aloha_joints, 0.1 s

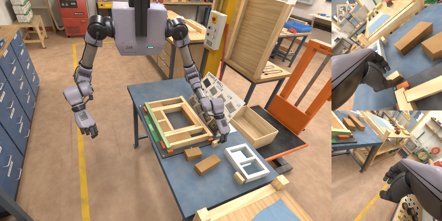R joints -11 24 127 35 -77 -14, 400 -291 161, 0 0 -100, 87 50 0, 29, tips 15 25 124, 22 69 126, 5 68 125, -11 40 66, -27 38 60. L joints -6 25 96 12 -54 22, 450 439 55, 0 0 -100, -97 -26 1, 28, tips 15 -26 125, 22 -68 125, 5 -68 125, -11 -40 66, -27 -38 60. Torso joints 615. Base. Camera 1121 -102 894, -74 21 -64, 20 98 8
[-0.112, 0.429, 1.669, 0.207, -0.941, 0.378, 0.29, 0.015, -0.026, 0.125, 0.022, -0.068, 0.125, 0.005, -0.068, 0.125, -0.011, -0.040, 0.066, -0.027, -0.038, 0.060, -0.192, 0.422, 2.215, 0.608, -1.343, -0.241, 0.30, 0.015, 0.025, 0.124, 0.022, 0.069, 0.126, 0.005, 0.068, 0.125, -0.011, 0.040, 0.066, -0.027, 0.038, 0.060, 0.615, 0.000, 0.000, 0.000]

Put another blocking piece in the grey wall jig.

[-0.104, 0.407, 1.619, 0.192, -0.897, 0.363, 0.29, 0.015, -0.026, 0.124, 0.022, -0.068, 0.125, 0.005, -0.068, 0.126, -0.011, -0.040, 0.067, -0.027, -0.038, 0.060, -0.192, 0.422, 2.215, 0.609, -1.342, -0.241, 0.30, 0.015, 0.025, 0.124, 0.022, 0.069, 0.125, 0.005, 0.069, 0.125, -0.012, 0.040, 0.065, -0.027, 0.038, 0.059, 0.615, 0.000, 0.000, 0.000]
